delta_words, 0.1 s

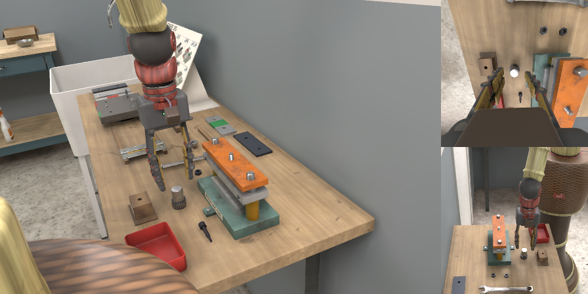R -133 400 670, 0 100 1, 92 0 40, 52. Camera 483, -4 46 89, 100 8 0

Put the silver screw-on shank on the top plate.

R right 1 down 8 near 1 tipaway 0
